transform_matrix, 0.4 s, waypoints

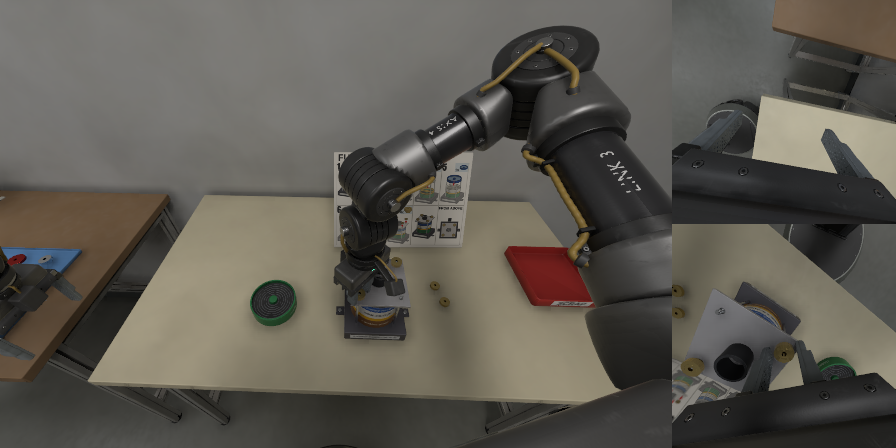R 419 -142 1016, 0 0 -100, -52 85 0, 33. L 501 470 1012, 0 0 -100, 96 -28 0, 110. Base. Camera 130 -19 1520, 70 -17 -69, -24 -97 0
right matrix: -0.854 -0.520 0.004 0.419 -0.520 0.854 0.003 -0.142 -0.005 0.000 -1.000 1.016; gripper: 0.033
left matrix: 0.283 0.959 0.002 0.501 0.959 -0.283 0.003 0.470 0.003 0.001 -1.000 1.012; gripper: 0.110
base: 0.000 0.000 0.000

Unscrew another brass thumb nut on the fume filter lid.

right matrix: -0.887 0.463 0.004 0.419 0.463 0.887 0.000 -0.141 -0.004 0.002 -1.000 1.015
left matrix: 0.283 0.959 0.002 0.501 0.959 -0.283 0.003 0.469 0.003 0.001 -1.000 1.012
